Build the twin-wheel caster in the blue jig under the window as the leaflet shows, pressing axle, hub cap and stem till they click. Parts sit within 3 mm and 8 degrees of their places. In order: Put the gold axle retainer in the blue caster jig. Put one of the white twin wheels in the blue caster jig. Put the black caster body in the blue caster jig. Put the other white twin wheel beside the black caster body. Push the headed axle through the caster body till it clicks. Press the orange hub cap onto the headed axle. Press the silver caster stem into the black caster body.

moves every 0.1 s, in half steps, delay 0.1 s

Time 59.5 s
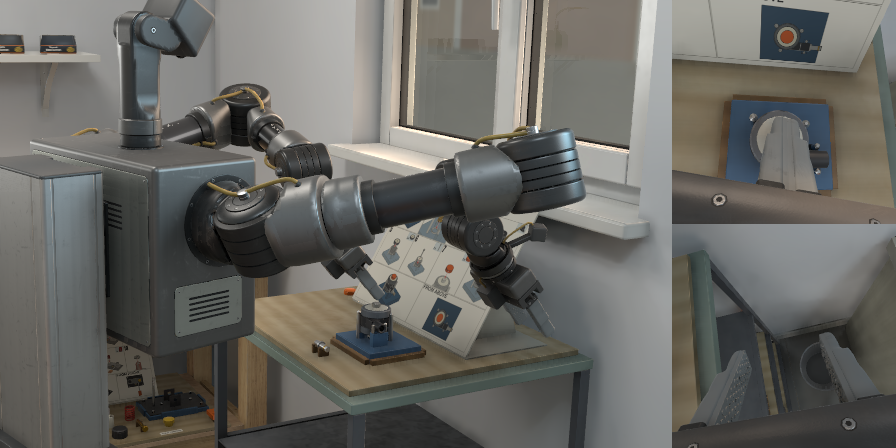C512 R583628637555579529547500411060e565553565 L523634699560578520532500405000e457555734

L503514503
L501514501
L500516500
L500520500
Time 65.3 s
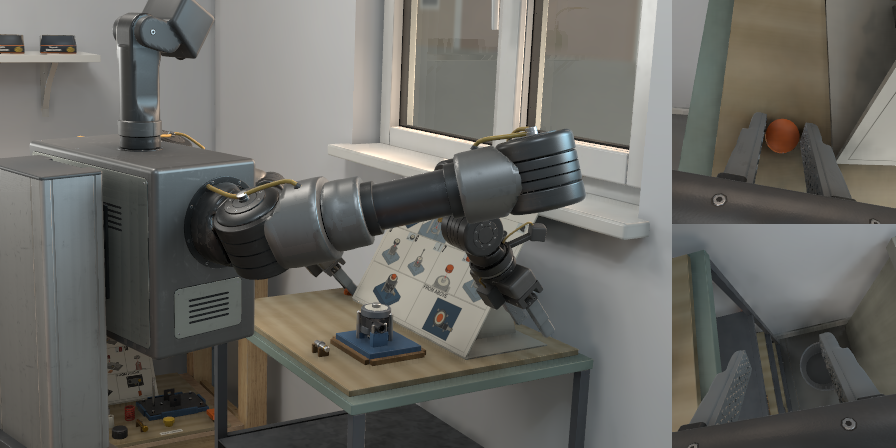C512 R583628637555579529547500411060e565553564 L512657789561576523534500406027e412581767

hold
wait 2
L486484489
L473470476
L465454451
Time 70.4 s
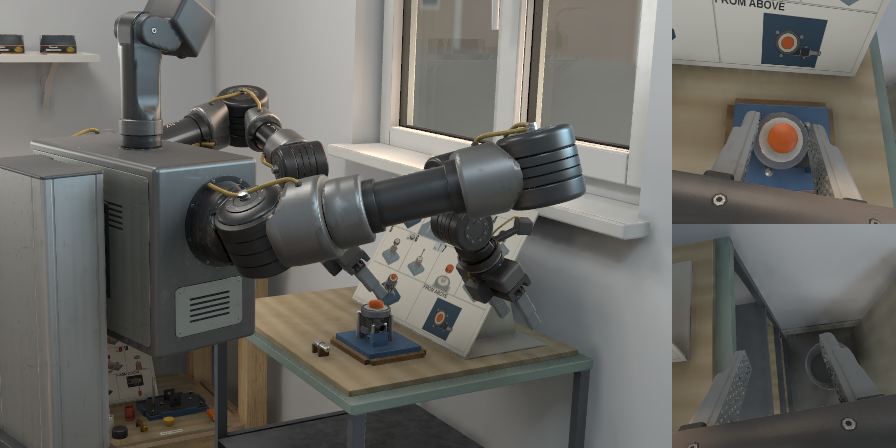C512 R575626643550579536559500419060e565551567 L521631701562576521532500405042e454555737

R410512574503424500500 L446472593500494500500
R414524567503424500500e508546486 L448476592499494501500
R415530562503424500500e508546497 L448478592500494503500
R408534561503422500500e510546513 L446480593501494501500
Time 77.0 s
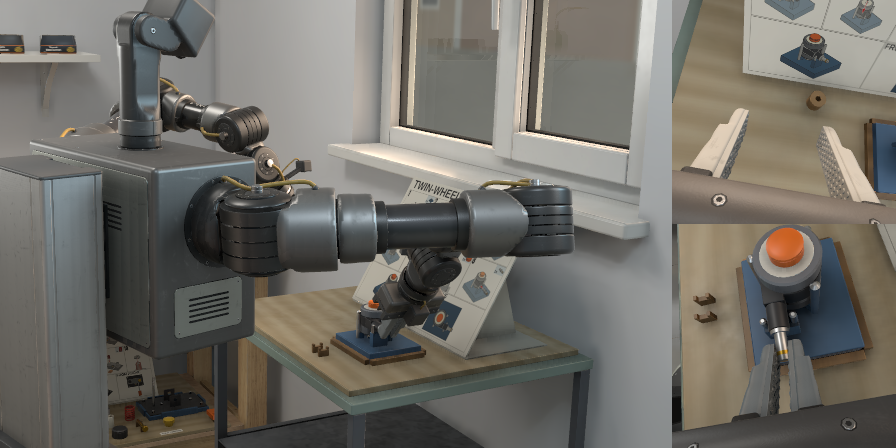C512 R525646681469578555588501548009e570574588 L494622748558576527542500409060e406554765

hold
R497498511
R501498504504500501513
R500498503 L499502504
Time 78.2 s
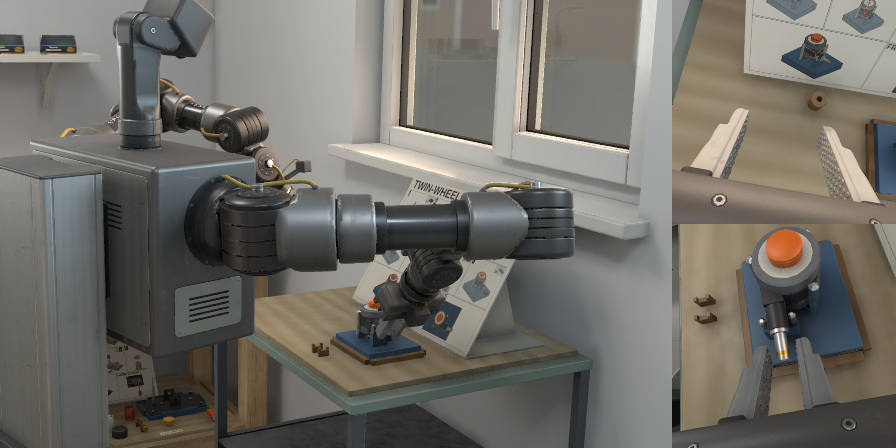C512 R526646681469576556588500548022e570574586 L494622748558576527542500409060e406554765

R497486497500500500540 L499498501
R494460492500500500540
R487434476500500500540
R476418456499500499540 L499500499
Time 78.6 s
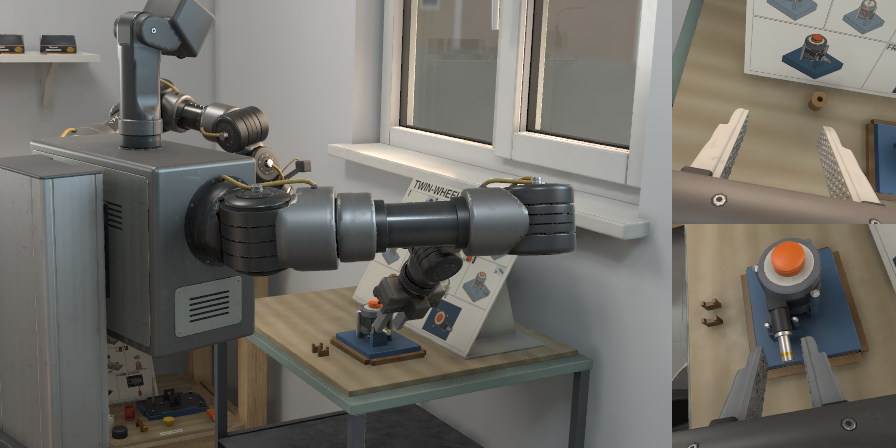C512 R525641680469576557588500548037e570573585 L494622749558576527542500409060e406554765

R466412441e493438451
R460416432500500500500e490440442
R463434432
R469462441
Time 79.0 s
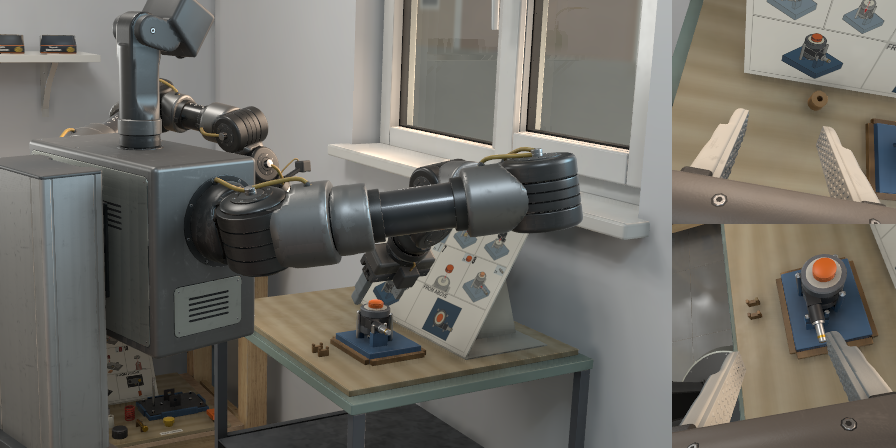C512 R518624668470576557588500547070e569561576 L493622748559576527542500409060e406554765

R479484459
R489496480
R496500496
hold
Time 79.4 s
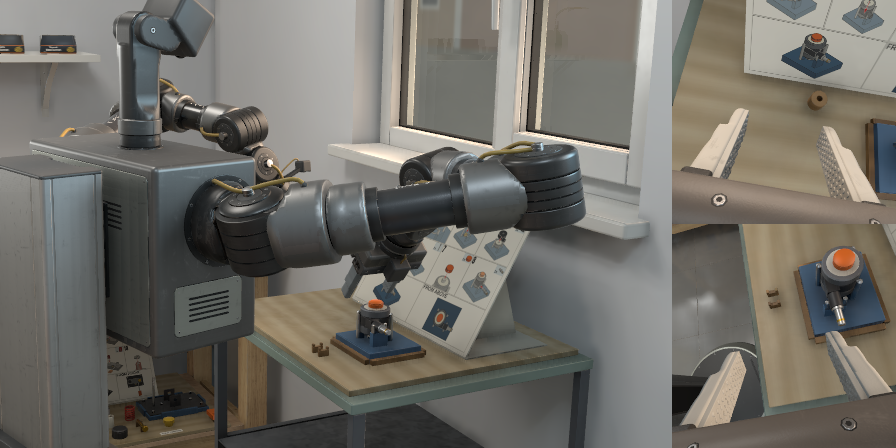C512 R515621661469576557588500548070e567558569 L494622748558576527542500409060e405554765

hold
hold
hold
hold
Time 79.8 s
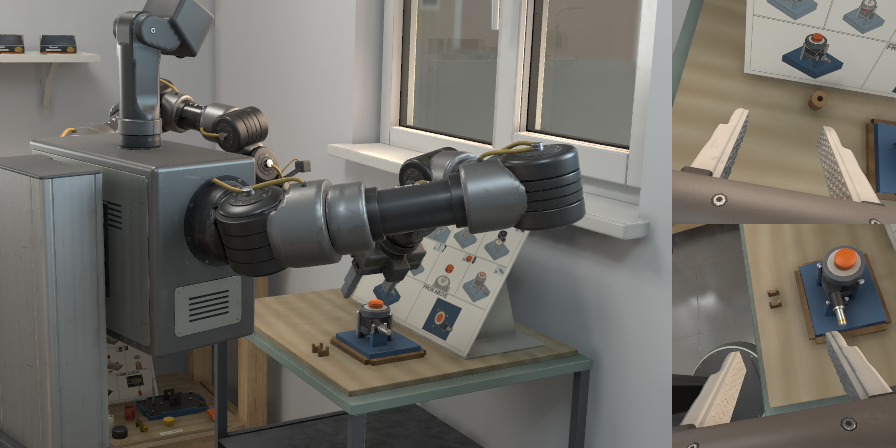C512 R515621661469577556588500548070e567558569 L493622748558576527542500409060e406554765

hold
hold
hold
hold
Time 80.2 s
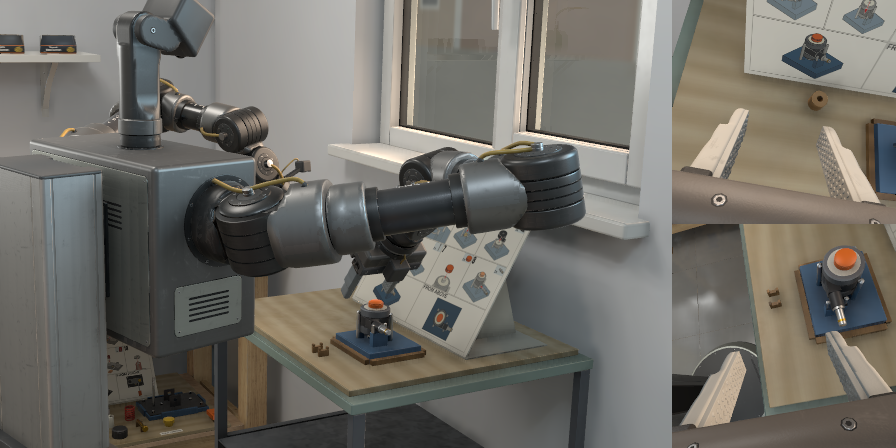C512 R515621661469577556588500548070e567558569 L494622748558576527542500409060e406554765

done
